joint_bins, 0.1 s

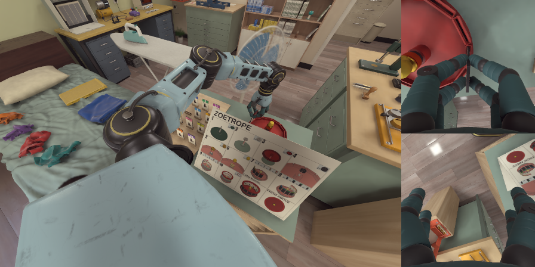R joints 128 55 -106 110 -65 97 144, 418 -216 355, 0 0 -100, 0 100 0, 112, tips 19 -66 131, 19 66 131, -19 66 131, -19 -66 131. L joints 91 40 -110 58 -78 73 120, 593 337 117, 1 -1 -100, -24 97 -1, 0, tips 18 7 130, 19 -7 131, -19 -8 130, -19 6 131. Torso joints 753. Base. Head 59 54. Camera 93 62 623, 30 50 -81, 85 -52 0

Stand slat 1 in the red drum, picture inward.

128 128 128 128 128 128 128 255 128 128 128 128 128 128 128 128 128 128 128 128 131 131 124 136 128 126 148 0 128 128 128 128 128 128 128 128 128 128 128 128 128 128 128 128 128 128
